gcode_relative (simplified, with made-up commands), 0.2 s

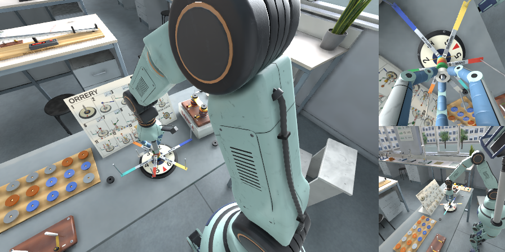R 404 95 979, -1 2 -100, -34 94 2, 23, tips 0 -18 146, 17 10 146, -18 11 146. Base. Camera 34 168 1540, 52 -35 -78, -55 -84 0

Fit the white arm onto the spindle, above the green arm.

G91 G1 X-0.3 Y-0.2 Z-12.4 A0.0 B0.0 C0.0 S8.8
